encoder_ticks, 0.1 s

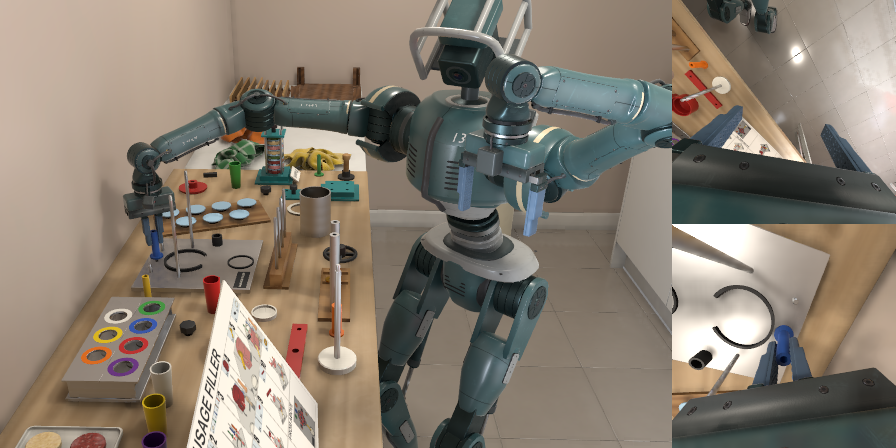R joints 99 50 -122 47 -68 76 -83, 546 -512 75, -1 0 -100, 97 -25 -1, 17. L joints -21 129 44 92 -52 103 -152, 400 338 389, 0 0 -100, 0 100 0, 110. Torso joints 406. Base. Camera 1225 862 826, -61 -66 -43, -73 68 1
3169,2620,660,2588,1270,2912,1106,17,1809,3517,2545,3093,1454,3218,321,110,406,0,0,2048

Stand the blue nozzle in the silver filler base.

3161,2619,661,2586,1271,2905,1104,0,1809,3517,2545,3093,1454,3218,321,110,406,0,0,2048
